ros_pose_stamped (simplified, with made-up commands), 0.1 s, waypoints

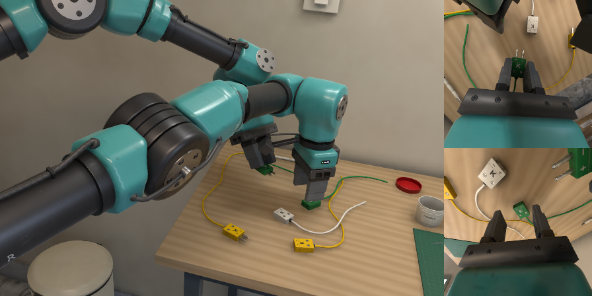R 843 -4 53, 2 0 -100, 31 95 0, 50. L 795 96 77, 4 -60 -80, -100 -6 0, 24. Camera 247 -541 537, 50 73 -46, 84 -54 6
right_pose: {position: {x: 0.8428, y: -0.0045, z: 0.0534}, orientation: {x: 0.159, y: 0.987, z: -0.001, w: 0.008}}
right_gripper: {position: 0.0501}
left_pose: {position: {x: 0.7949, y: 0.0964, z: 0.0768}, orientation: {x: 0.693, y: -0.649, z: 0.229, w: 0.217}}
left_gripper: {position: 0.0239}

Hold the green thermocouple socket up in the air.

right_pose: {position: {x: 0.8521, y: -0.0020, z: 0.0515}, orientation: {x: 0.090, y: 0.995, z: -0.003, w: 0.031}}
left_pose: {position: {x: 0.7949, y: 0.0959, z: 0.0767}, orientation: {x: 0.695, y: -0.646, z: 0.231, w: 0.217}}
left_gripper: {position: 0.0124}
